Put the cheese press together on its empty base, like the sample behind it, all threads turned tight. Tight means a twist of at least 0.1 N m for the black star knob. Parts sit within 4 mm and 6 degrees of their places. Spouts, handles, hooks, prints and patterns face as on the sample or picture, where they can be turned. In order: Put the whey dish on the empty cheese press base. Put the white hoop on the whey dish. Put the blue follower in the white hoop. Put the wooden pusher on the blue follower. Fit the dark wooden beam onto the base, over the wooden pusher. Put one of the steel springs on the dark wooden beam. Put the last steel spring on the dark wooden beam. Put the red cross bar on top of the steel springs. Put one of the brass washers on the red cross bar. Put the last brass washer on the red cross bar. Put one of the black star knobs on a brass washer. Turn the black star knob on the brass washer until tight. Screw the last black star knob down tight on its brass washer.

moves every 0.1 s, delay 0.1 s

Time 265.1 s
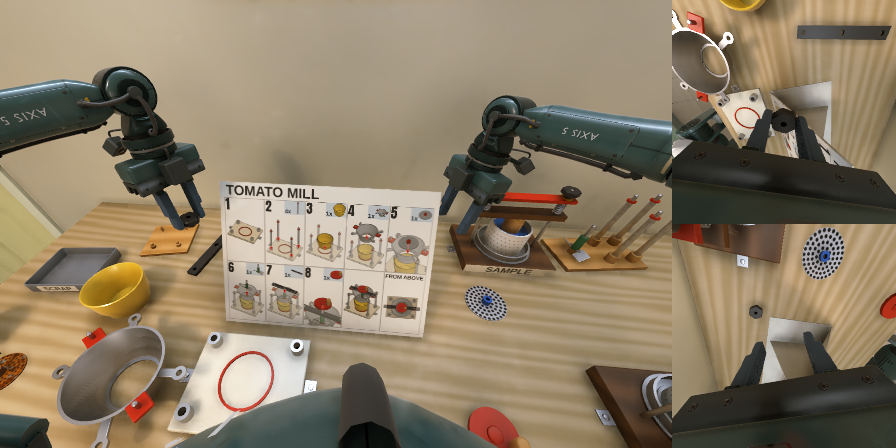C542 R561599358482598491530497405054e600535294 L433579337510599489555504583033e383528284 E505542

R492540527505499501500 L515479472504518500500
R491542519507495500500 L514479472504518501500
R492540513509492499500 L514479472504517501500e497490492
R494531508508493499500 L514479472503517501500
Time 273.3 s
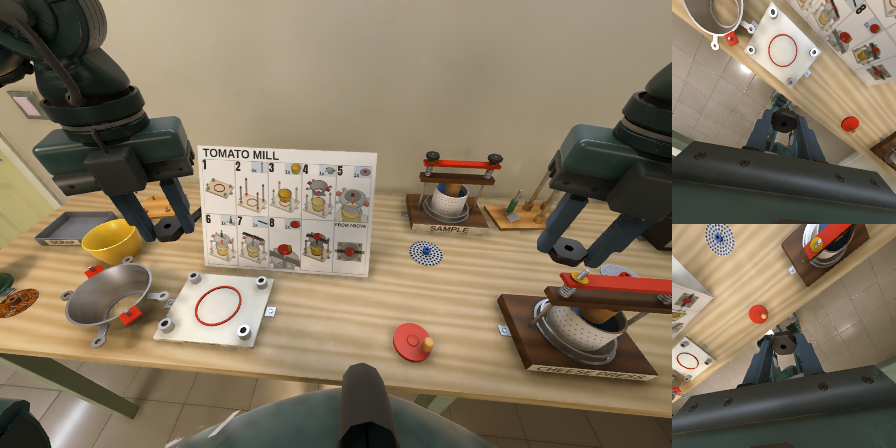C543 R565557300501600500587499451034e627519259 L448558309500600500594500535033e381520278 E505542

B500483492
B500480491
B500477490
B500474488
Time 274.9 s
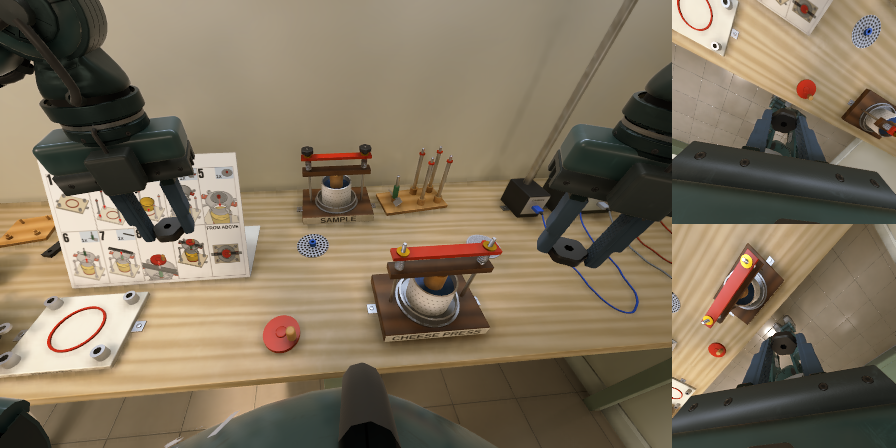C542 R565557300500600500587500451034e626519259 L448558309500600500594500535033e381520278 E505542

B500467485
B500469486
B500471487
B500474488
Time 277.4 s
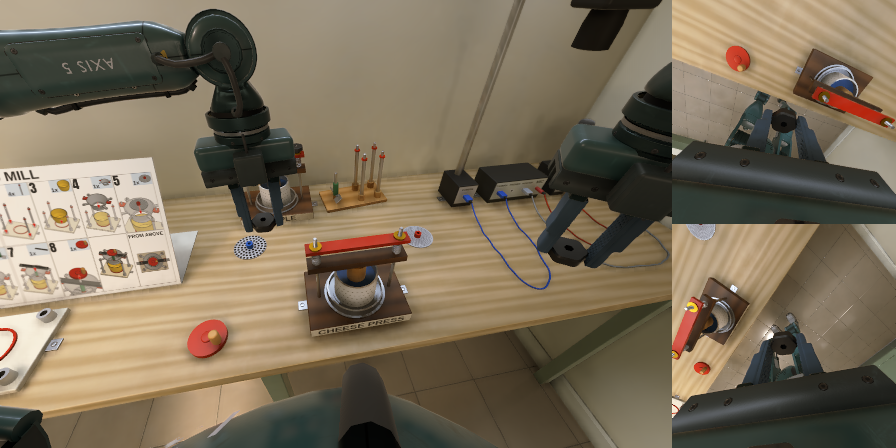C542 R565557300501600500587499451034e626519259 L478568324503599489594501534033e408519303 E505542

L532517517
L525518513498501499500
L514516507
L505514502
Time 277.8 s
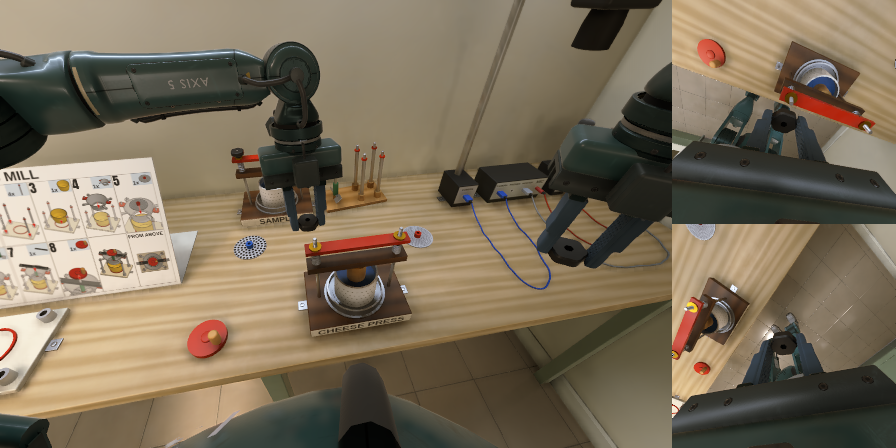C542 R565557300500600500587499451034e626519259 L491576331505599484595501532033e419523309 E505542

L500509500
hold
hold
hold
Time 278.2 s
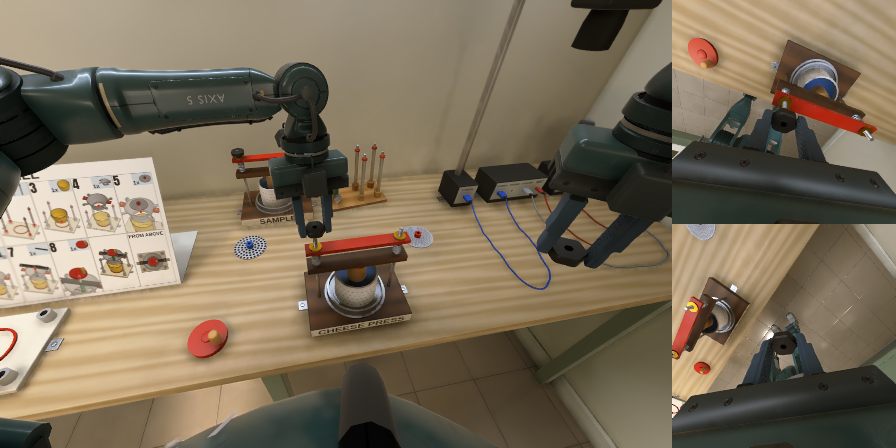C542 R565557300500600500587500451034e626519259 L491579331505599484595500532033e419524309 E505542

L500501501
L499503501
L499505501
L499505501
L500505500
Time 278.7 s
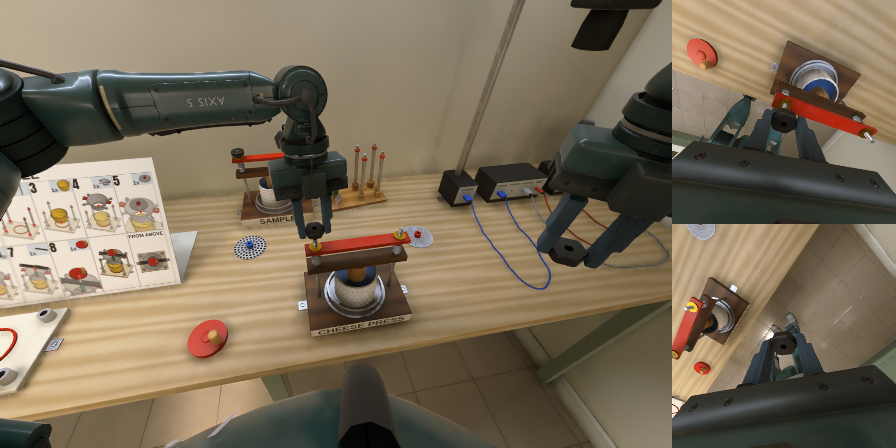C542 R565557300500600500587499451034e626519259 L491580331505599484595500532033e419525309 E505542

L500505500500499499500
L500505500
L500505500500500500500
L500505500
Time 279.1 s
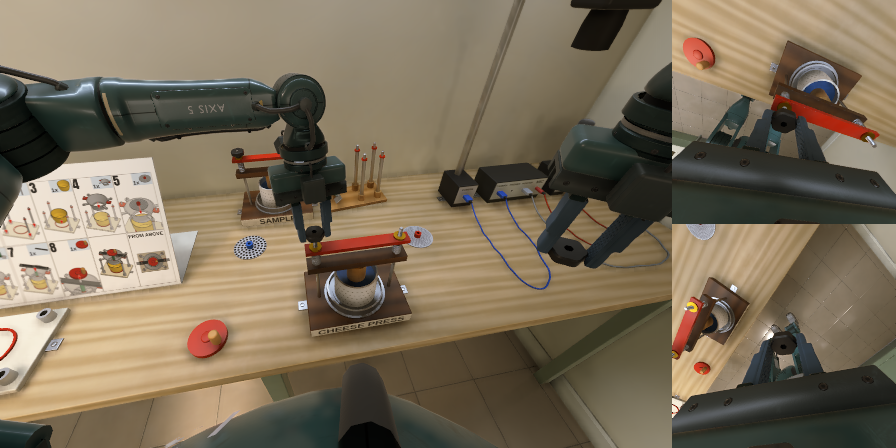C542 R565557300500600500587499451034e626519259 L491582331506599484594500533033e419526310 E505542

L500504500
L500504500
L500504500
L500505500
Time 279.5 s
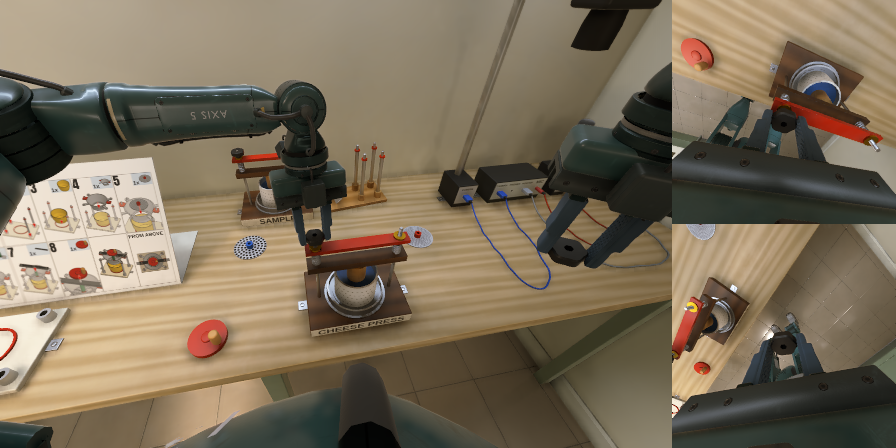C542 R565557300500600500587500451034e626519259 L491584331506599484595500533033e419527310 E505542

L500505500500500500497e501499500
L500500500
hold
hold
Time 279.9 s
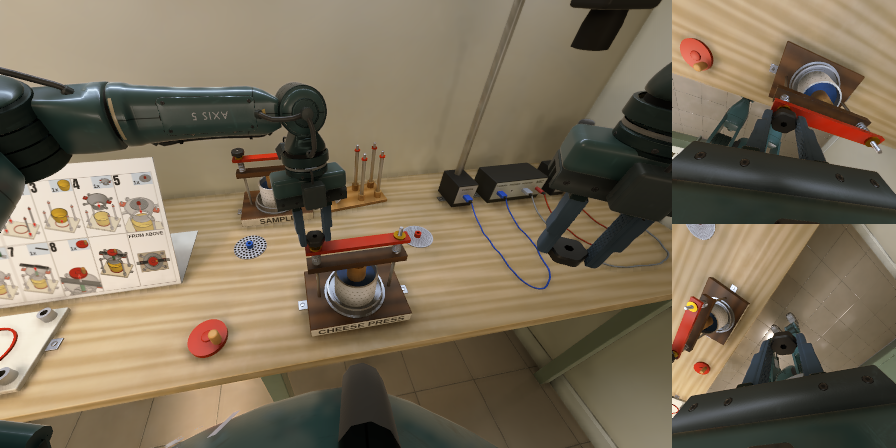C542 R565557300500600500587499451034e626519259 L491584331505599484595500533033e419526310 E505542

hold
hold
hold
L500500501500500500514
hold
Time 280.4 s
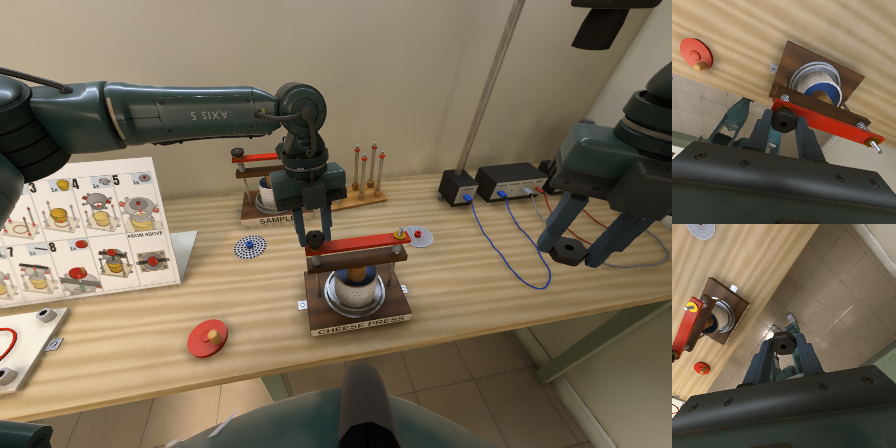C542 R565557300500600500587500451034e626519259 L491585331505599484595500533033e419526310 E505542

hold
hold
hold
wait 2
L500500500503500501500
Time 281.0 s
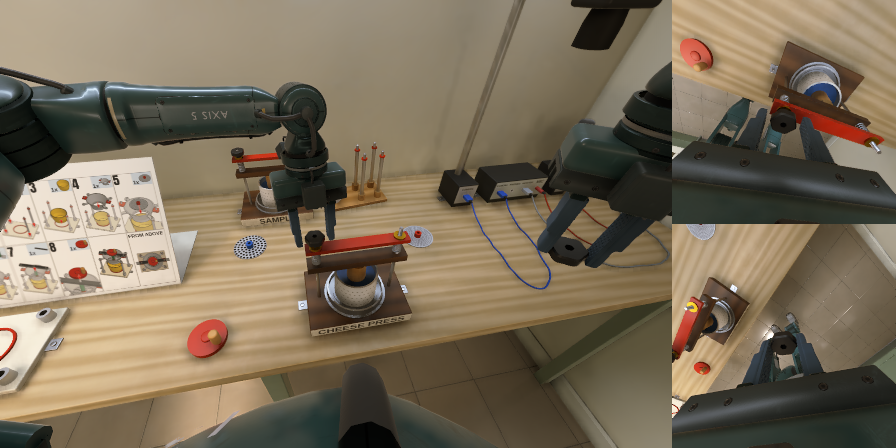C542 R565557300500600500587499451034e626519259 L491585331505599484595500533047e419526310 E505542

L500501500508500503500
L500500500510500504500
L500500500510500503500
L499500500507487503500
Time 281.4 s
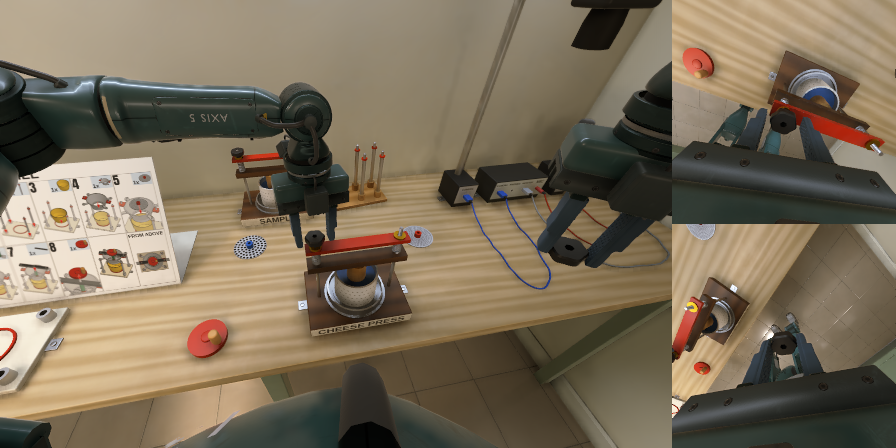C542 R565557300500600500587500451034e626519259 L491585332501600498595500533047e419523309 E505542

L499500500503466502500
L500500500500454500500
L501500500500450499500
L500500501500449500500
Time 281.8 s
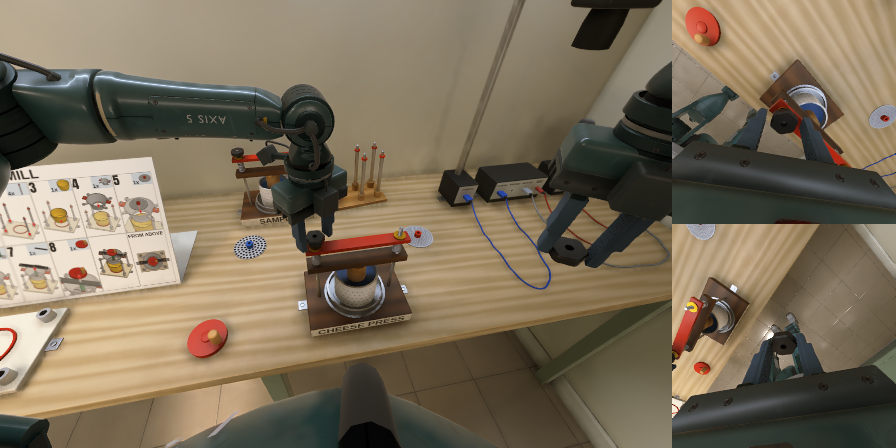C542 R565557300500600500587499451034e626519259 L491585332500600500558500581047e419521309 E505542

L500500500500450500500
L500500500500450500500
L500500500500450500500e501491498
L500500500500450500500
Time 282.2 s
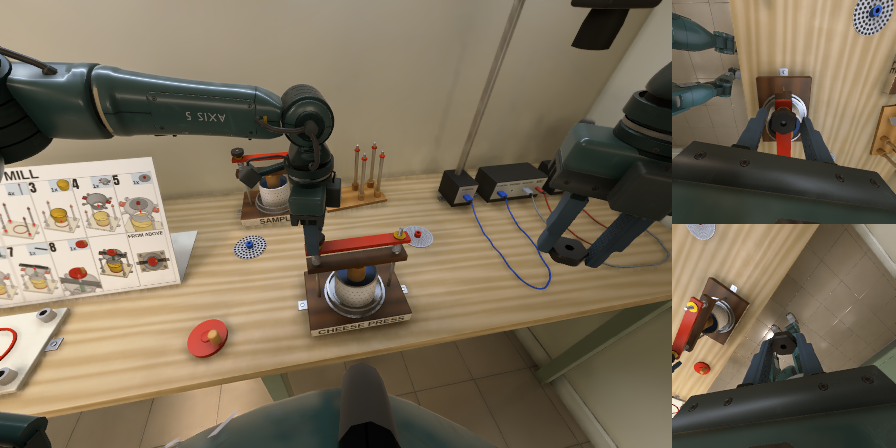C542 R565557300500600500587499451034e626519259 L491585332500600500486500599047e420519308 E505542

L500500500500450500500
L500500500500450500500
L500500500500450500500
L500500500500450500500e503489497
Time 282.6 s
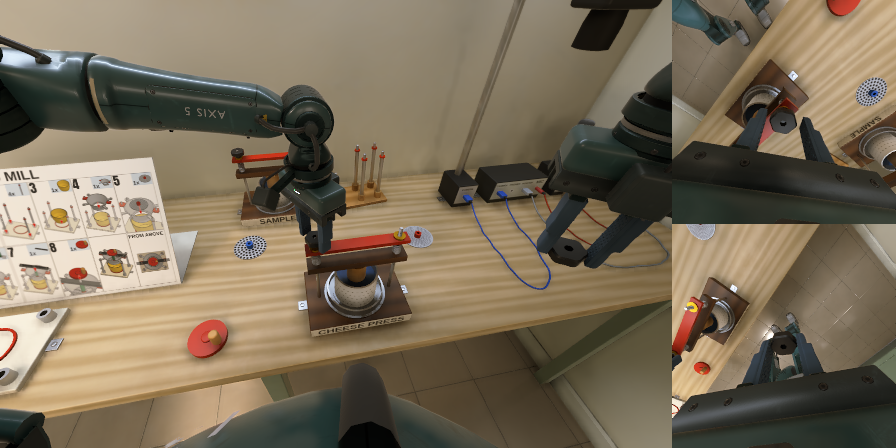C542 R565557300500600500587499451034e626519259 L491585332500600500421500562047e420516307 E505542

L500500500501450500500
L500500500500450500500
L500500500500450500500
L500500500500450500500
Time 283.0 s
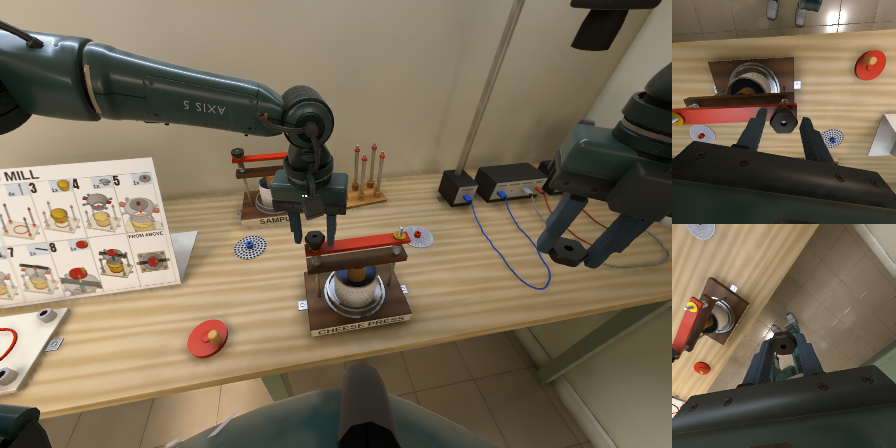C542 R565557300500600500587499451034e626519259 L491585332500600501400500490047e422512306 E505542

L500500500500450500500
L500500500500450500500e506488496
L500500500500450500500
L500499500500450500500
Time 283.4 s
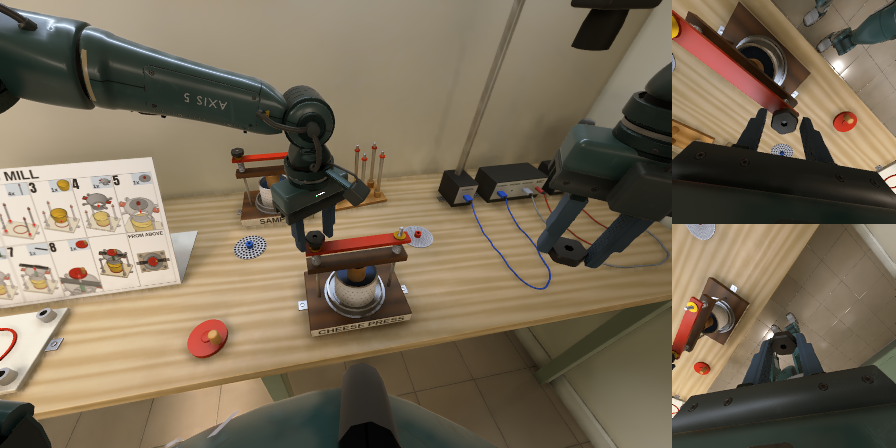C542 R565557300500600500587499451034e626519259 L491585332500600501435501424047e424507305 E505542

L500499500500450500500
L500500500500463500500
L500500500500483500500
hold
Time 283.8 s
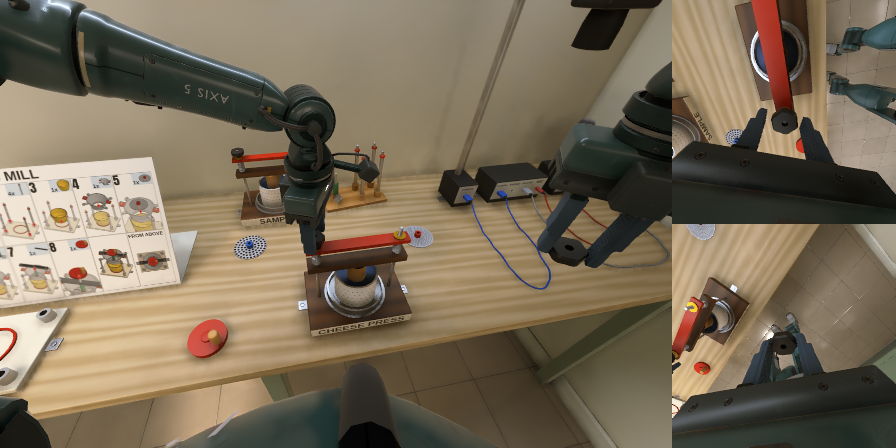C542 R565557300500600500587500451034e626519259 L491585332500600501482501402047e426504304 E505542

hold
L500500500500501500484
hold
hold
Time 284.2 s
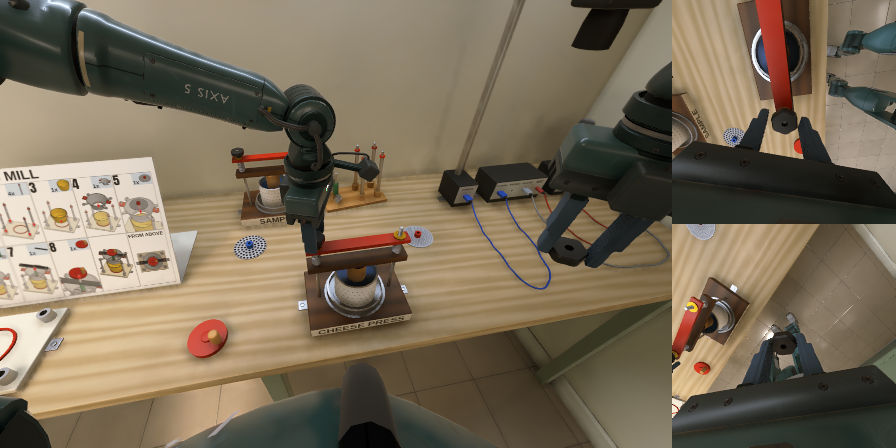C542 R565557300500600500587499451034e626519259 L491585332500600501482501402034e426504304 E505542

L500500500
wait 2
L500500500500505500500
L500500500500524500500
L500501500500544500500
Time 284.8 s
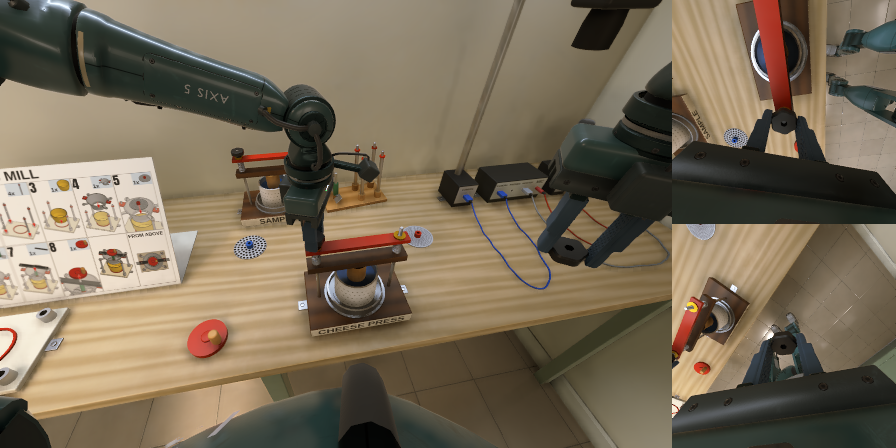C542 R565557300500600500587500451034e626519259 L491585332500600501474501403033e425505304 E505542

L500501500500552500500
L500501500500552501500
L500501500500553501500e497508503
L500501500500553500500
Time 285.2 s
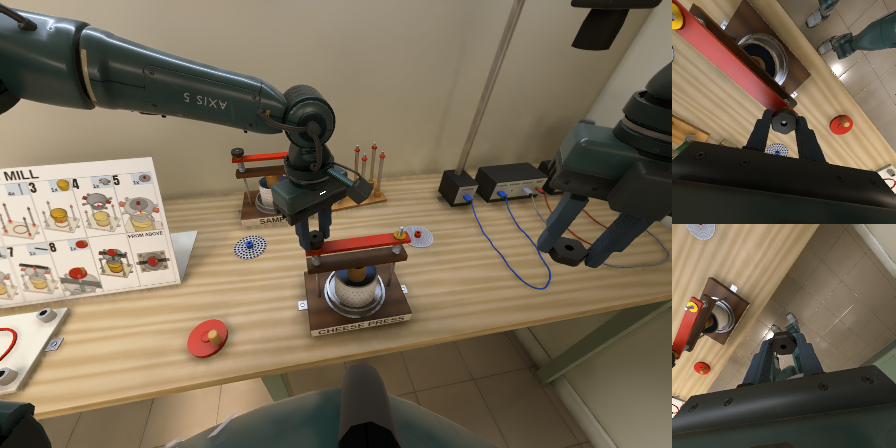C542 R565557300500600500587499451034e626519259 L491585332499600501414500449033e423510306 E505542

L500501500500553500500
L500501500500553501500
L500501500500553501500
L500501500500553500500e497507502
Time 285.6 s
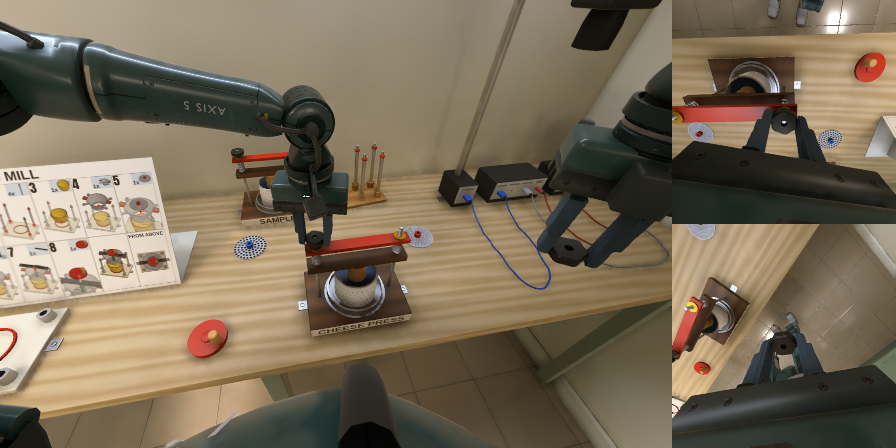C542 R565557300500600500587499451034e626519259 L491585332500600501404499526033e421515307 E505542

L500501500500553500500
L499501500500553501500
L499501500500553501500
L499501500500553501500
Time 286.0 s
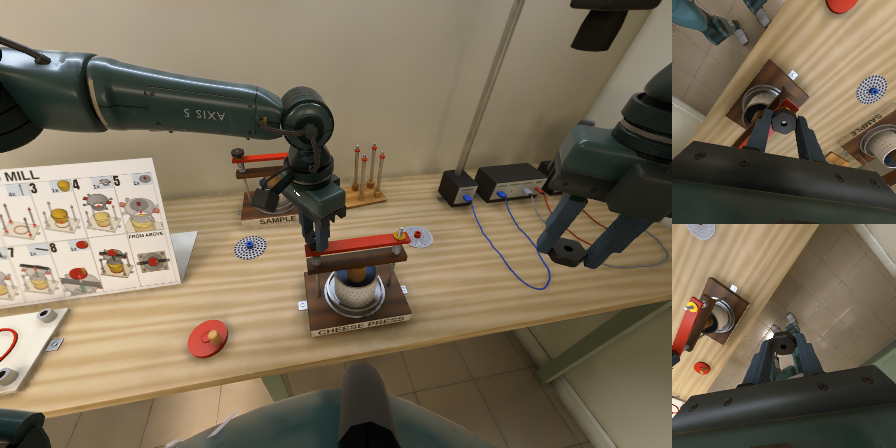C542 R565557300500600500587500451034e626519259 L491585331500600501452499588033e420518308 E505542

L500501500500553501500e499505501
L500501500500553500500
L499501500500553500500
L499501500500553501500
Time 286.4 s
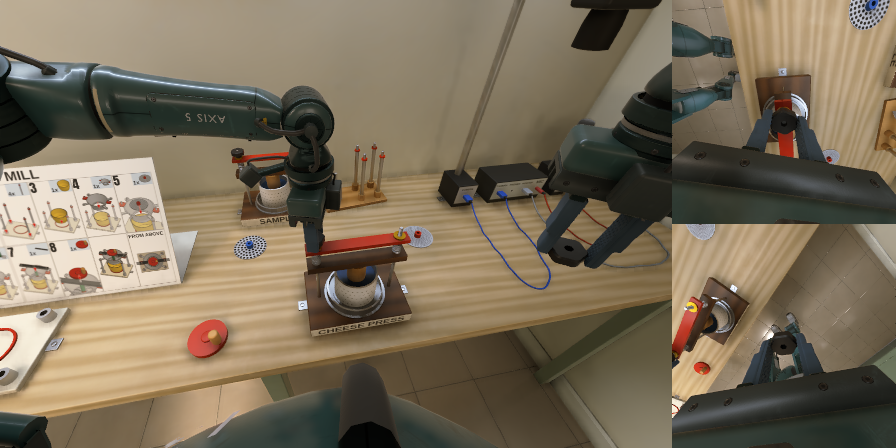C542 R565557300500600500587500451034e626519259 L491585332500600501530499595033e419521309 E505542

L499501500500553501500
L500501500500553500500e500503501
L500501500500553501500
L500501500500552501500
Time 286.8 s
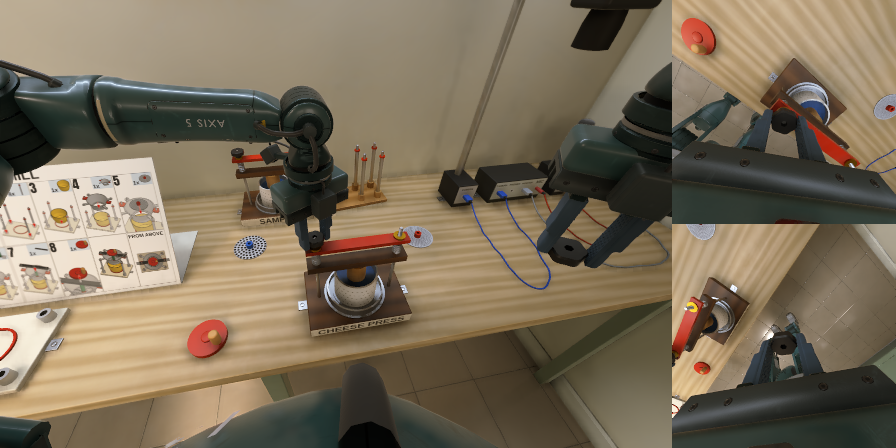C542 R565557300500600500587500451034e626519259 L491585331500600501590499544033e419524309 E505542

L500501500499553501500
L500501500499553501500
L500501500500553501500
L500501500500548500500e500501500
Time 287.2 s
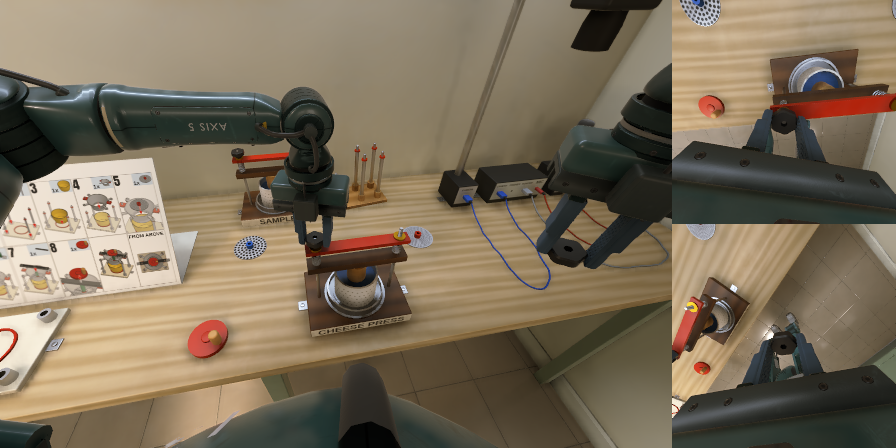C542 R565557300500600500587499451034e626519259 L491585331500600501594500466033e418527310 E505542

L500501500500529500500
hold
hold
L500501500500500500514
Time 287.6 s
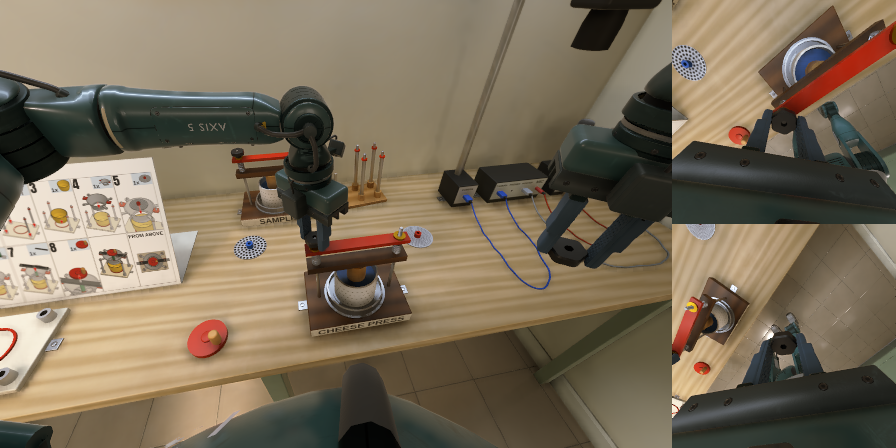C542 R565557300500600500587500451034e626519259 L491585331500600501576500435033e418526310 E505542

hold
hold
hold
L500499500500496501500
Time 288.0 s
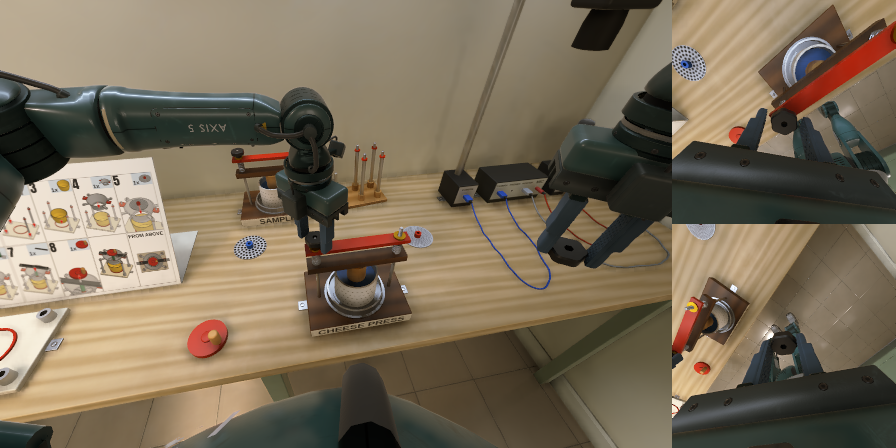C542 R565557300500600500587499451034e626519259 L491586331500600501576500435047e418526310 E505542

L500499500500478501500
L500500500500458500500
L500500501500450499500
L500500501500449500500
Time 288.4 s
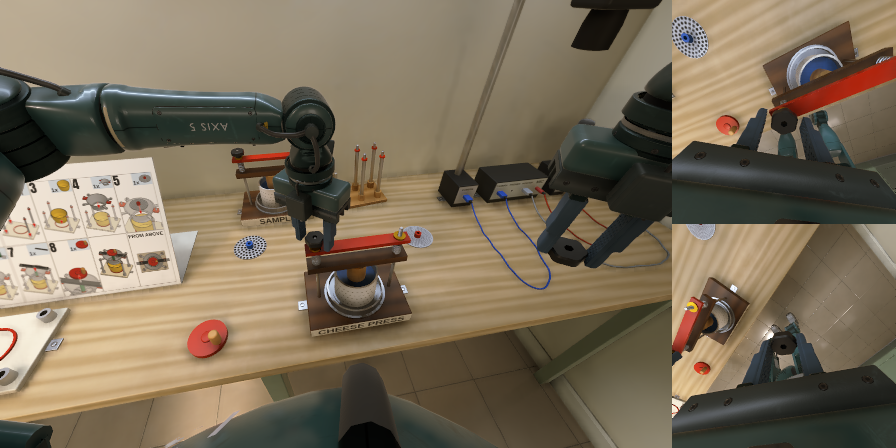C542 R565557300500600500587500451034e626519259 L490585331499600500596501472047e419526309 E505542

L500500500500448500500e501493499
L500500499500448500500
L500500500500448500500
L500500500500449500500
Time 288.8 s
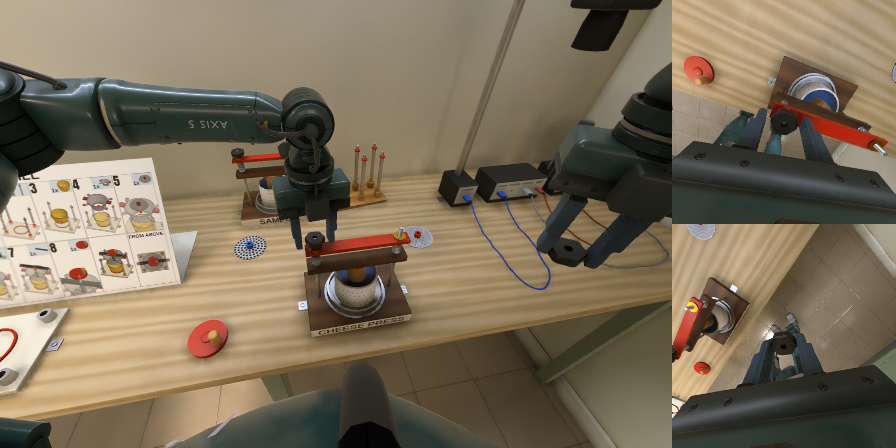C542 R565557300500600500587500451034e626519259 L490586331499600500587500549047e419523309 E505542

L500500500500449500500e501492498
L500500500500448500500
L500499500501448500500
L500500500501449500500
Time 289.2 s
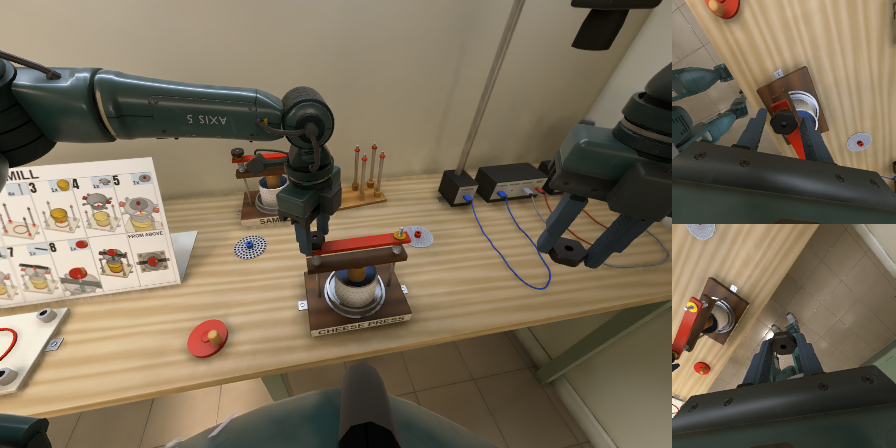C542 R565557300500600500587499451034e626519259 L491585332500600500528500596047e420520308 E505542

L500500500500449500500
L500500500500449500500e502491498
L500500500500448500500
L500500500500448500500
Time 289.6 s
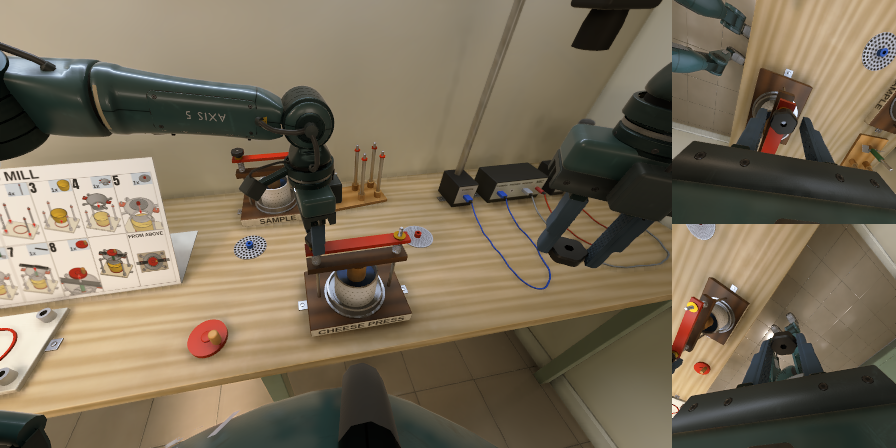C542 R565557300500600500587499451034e626519259 L490585332500600501452499588047e420517308 E505542

L500500500500449500500
L500500500500449500500e503489497
L500500500500448500500
L500500500500448500500
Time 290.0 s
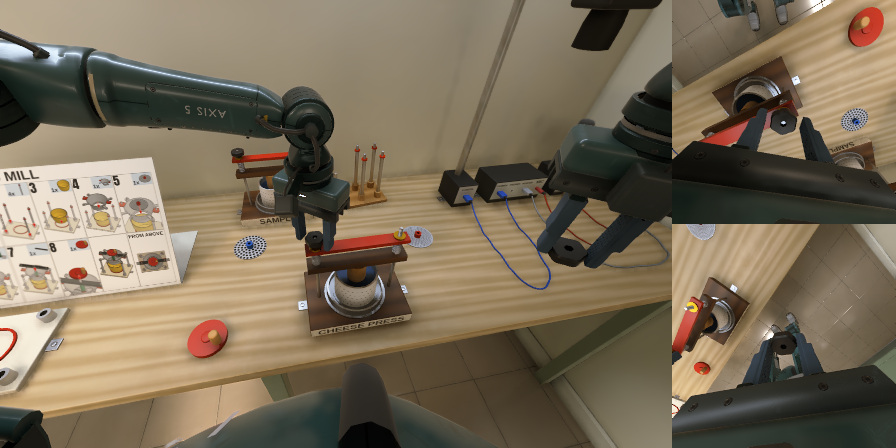C542 R565557300500600500587499451034e626519259 L491585332500600500404500528047e422513307 E505542

L500500500500449500500
L500500500500449500500
L500500500500448500500
L500500500500448500500e506487496
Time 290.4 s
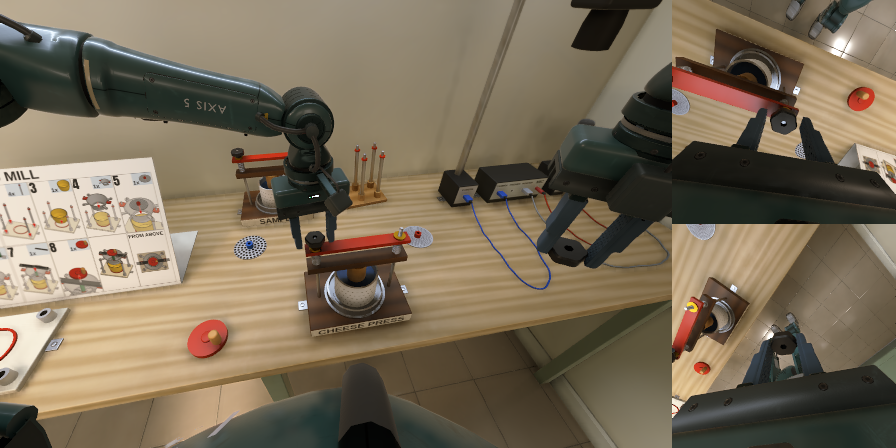C542 R565557300500600500587499451034e626519259 L491585332500600501412500452047e423510306 E505542

L500500500500449501500
L500500500500452500500
L500500500500470500500
hold
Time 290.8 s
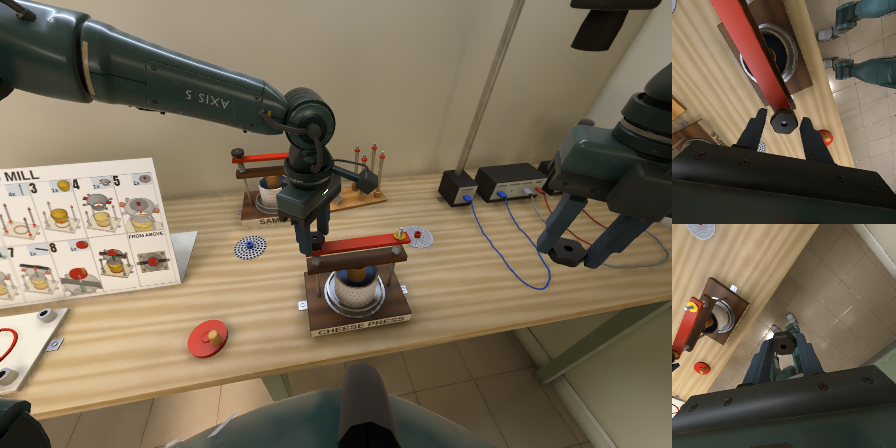C542 R565557300500600500587500451034e626519259 L490586332500600501466501406047e425505304 E505542

hold
L500500500500500500500
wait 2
L500500500500500500484
hold
